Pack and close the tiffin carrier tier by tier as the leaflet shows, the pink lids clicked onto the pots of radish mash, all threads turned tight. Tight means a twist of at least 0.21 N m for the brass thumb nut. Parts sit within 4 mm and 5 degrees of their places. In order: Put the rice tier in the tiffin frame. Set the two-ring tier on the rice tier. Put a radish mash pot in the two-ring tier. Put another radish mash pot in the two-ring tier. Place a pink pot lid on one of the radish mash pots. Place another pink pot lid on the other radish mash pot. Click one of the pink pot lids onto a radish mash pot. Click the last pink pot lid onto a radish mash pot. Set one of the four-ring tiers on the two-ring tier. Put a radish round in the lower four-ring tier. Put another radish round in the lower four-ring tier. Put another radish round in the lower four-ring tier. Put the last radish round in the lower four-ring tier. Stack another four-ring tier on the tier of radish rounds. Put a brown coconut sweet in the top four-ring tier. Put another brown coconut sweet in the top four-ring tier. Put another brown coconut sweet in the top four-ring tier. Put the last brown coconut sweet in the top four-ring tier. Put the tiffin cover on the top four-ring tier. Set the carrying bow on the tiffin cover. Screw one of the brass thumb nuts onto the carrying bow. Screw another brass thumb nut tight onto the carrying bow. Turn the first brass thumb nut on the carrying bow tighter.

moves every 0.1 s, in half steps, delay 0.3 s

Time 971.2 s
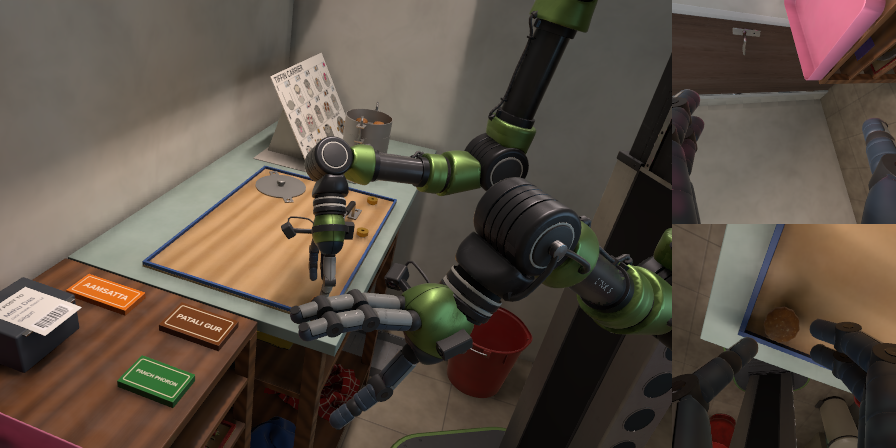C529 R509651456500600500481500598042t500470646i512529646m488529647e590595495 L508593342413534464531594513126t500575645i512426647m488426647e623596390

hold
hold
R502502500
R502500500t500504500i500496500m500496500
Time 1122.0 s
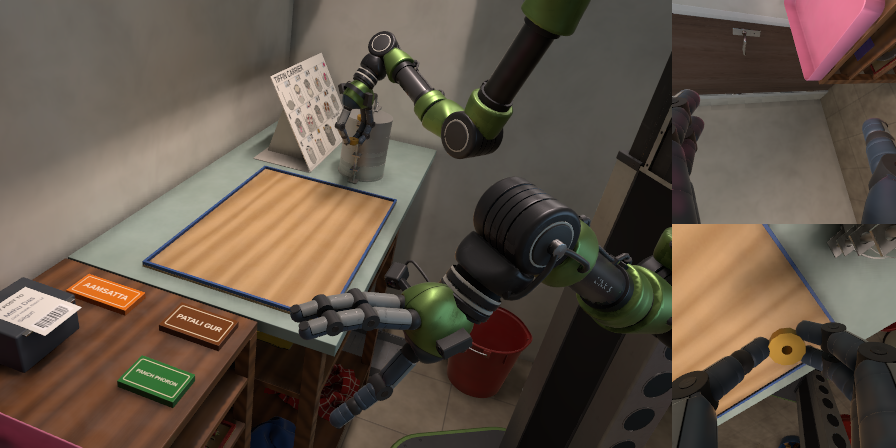C529 R524622581500600500579500562020t500481644i512518646m488519646e583590524 L508593342413534464531594513126t500575645i512426647m488426647e623596390

R500476526
hold
Rt500511497
hold
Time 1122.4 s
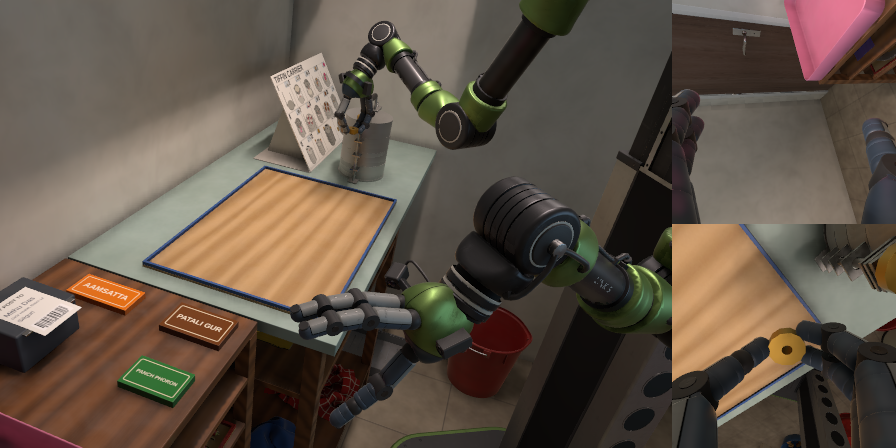C529 R523617589500600500580500559020t500481644i512518646m488519646e580587530 L508593342413534464531594513126t500575645i512426647m488426647e623596390

hold
hold
hold
hold
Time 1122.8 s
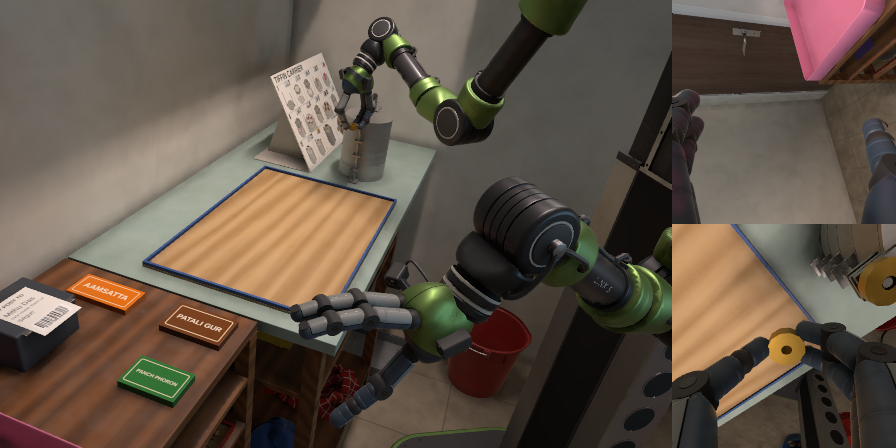C529 R523615591501600500581500559020t500481644i512518646m488519646e580587532 L508593342413534464531594513126t500575645i512426647m488426647e623596390

R504498496
hold
hold
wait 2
R501488512500502502500
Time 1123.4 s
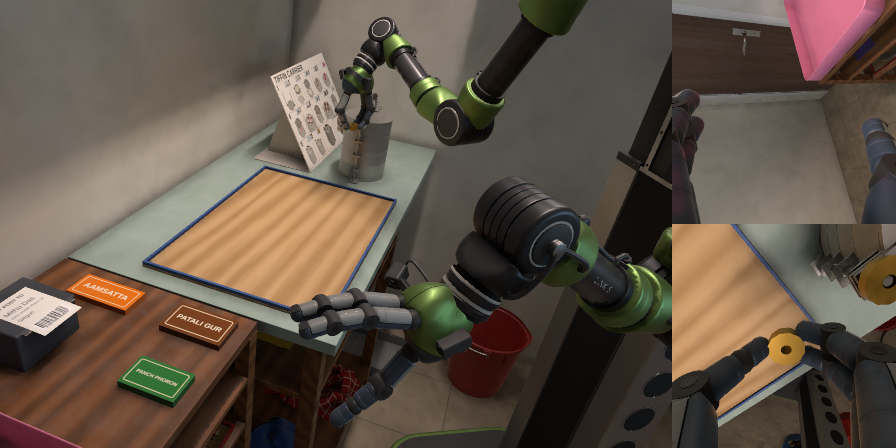C529 R523615591501600500581500559020t500481645i512518646m488519646e580587532 L508593342413534464531594513126t500575645i512426647m488426647e623596390

R500478526
R500470536500504500500
R500470538500504500500
R500470540500504500500
R501472542502504500500
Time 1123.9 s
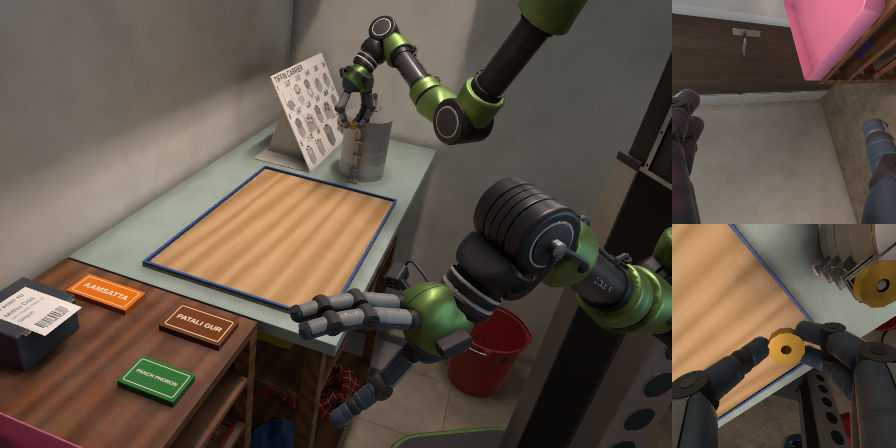C529 R523614592500600500581500558020t500481645i512518646m488519646e579586533 L508593342413534464531594513126t500575645i512426647m488426647e623596390

R502474542502504500500
R503474544502504500500
R503476544500504500500
R503476544500504500500
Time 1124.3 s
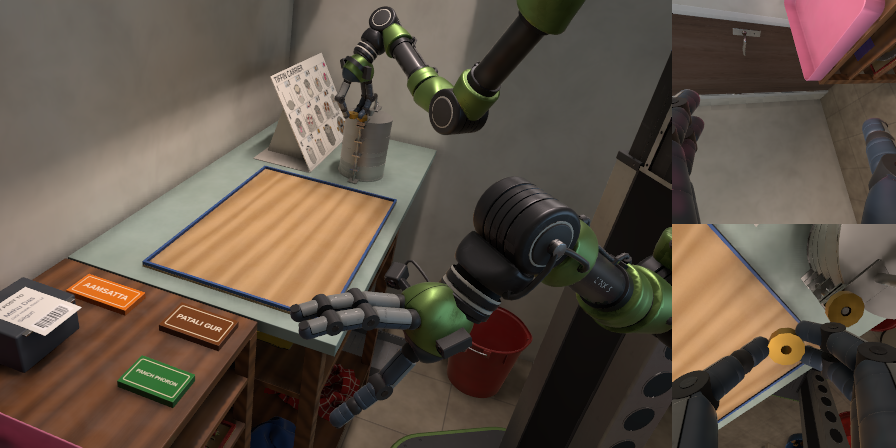C529 R522610599500600500583500556020t500481645i512518646m488519646e577583539 L508593342413534464531594513126t500575645i512426647m488426647e623596390

R505476544
R505476544500504500500
R505474544
R507476544
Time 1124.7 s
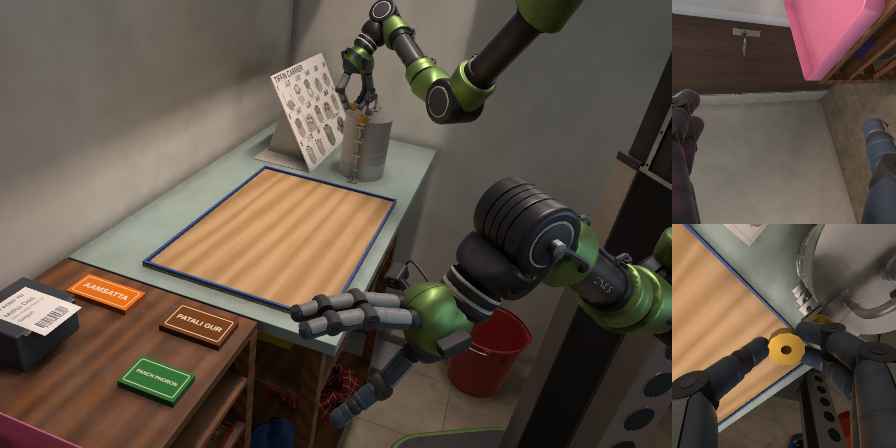C529 R522606607500600500584500554020t500481645i512518646m488519646e575579545 L508593342413534464531594513126t500575645i512426647m488426647e623596390

R509476544
R509478544
R511480543502498500500
R511482543
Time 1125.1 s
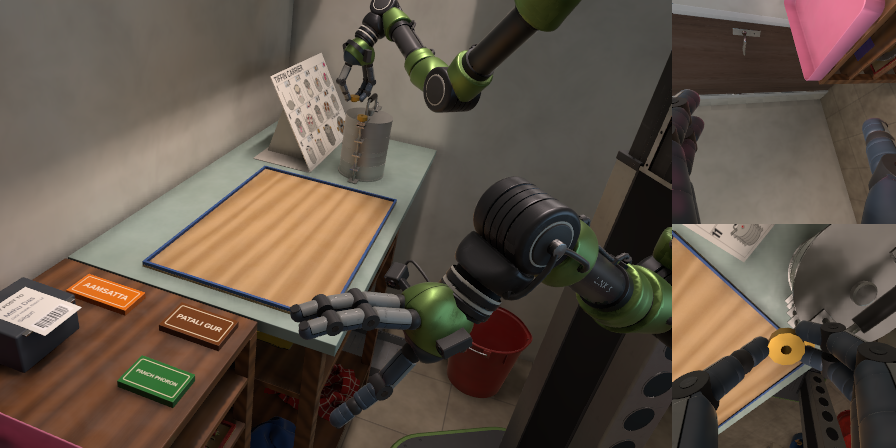C529 R523602615501600499585500553020t500481645i512518646m488519646e574574551 L508593342413534464531594513126t500575645i512426647m488426647e623596390

R513486545502496502500
R515490545500496502500
R519492547500496502500
R521494545500496500500
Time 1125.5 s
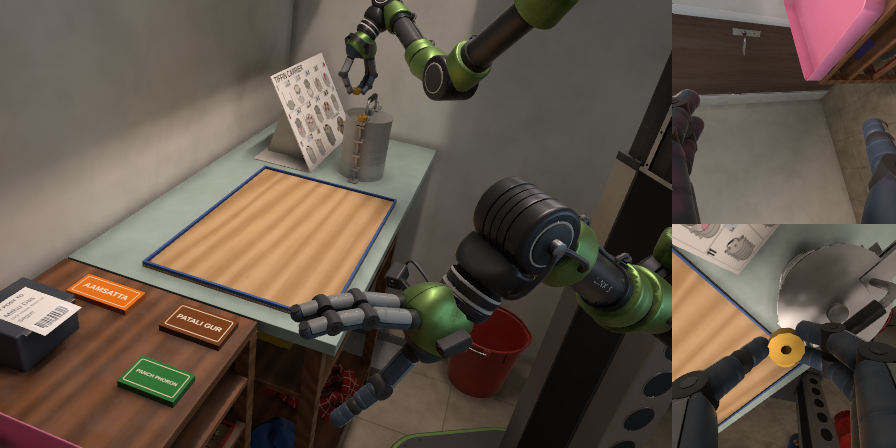C529 R524599622501600500584499554020t500481645i512518646m488519646e573569557 L508593342413534464531594513126t500575645i512426647m488426647e623596390

R523496545500496500500
R525496543500494500500
R526496540502494500500
R528496538502494500500
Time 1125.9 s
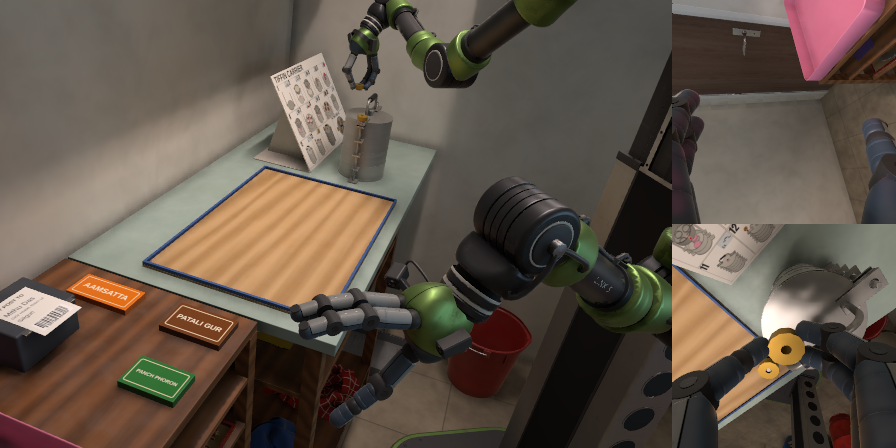C529 R526598631500600500583500555020t500481645i512518646m488519646e574563563 L508593342413534464531594513126t500575645i512426647m488426647e623596390

R532498538502494500500
R536500536500494500500
R538502532500494500500
R542502530
